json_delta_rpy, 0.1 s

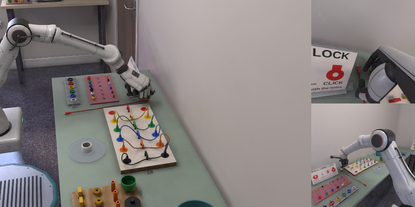R 785 -8 26, 7 13 -99, 88 -48 0, 15, tips 24 40 154, 24 92 157, 9 62 105, -14 57 93, -30 55 85. Base. Camera 387 -1562 1002, 25 81 -53, 96 -27 4

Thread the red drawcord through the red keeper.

{"arm": {"position": {"x": 0.9, "y": -0.1, "z": -1.3}, "rotation": {"roll": -0.2, "pitch": 0.0, "yaw": -0.3}}}
